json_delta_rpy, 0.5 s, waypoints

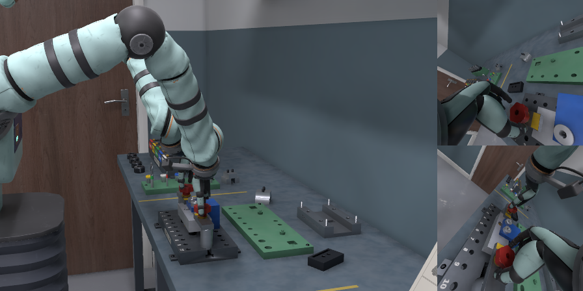R 484 -88 112, 0 0 -100, 34 94 0, 31, tips 12 10 104, 13 69 105, 5 37 62. L 483 89 126, 0 0 -100, -54 -84 0, 31, tips 13 -9 104, 12 -69 105, 6 -36 62. Base. Camera 204 -1237 500, 26 94 -20, 96 -27 -1

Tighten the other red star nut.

{"right": {"position": {"x": 0.5, "y": 0.4, "z": 0.3}, "grip": 0.39, "thumb": {"thumb_x": -0.7, "thumb_y": -0.6, "thumb_z": 0.0}, "middle": {"middle_x": -0.3, "middle_y": 0.2, "middle_z": -0.6}}, "left": {"position": {"x": 0.1, "y": -0.3, "z": 10.7}, "rotation": {"roll": 0.1, "pitch": 0.1, "yaw": 0.0}, "thumb": {"thumb_x": -0.1, "thumb_y": 0.1, "thumb_z": 0.0}, "index": {"index_x": 0.0, "index_y": -0.5, "index_z": 0.2}, "middle": {"middle_x": 0.0, "middle_y": 0.0, "middle_z": 0.1}}, "base": {"forward": -0.2, "left": -0.2, "turn_left": 0.1}}
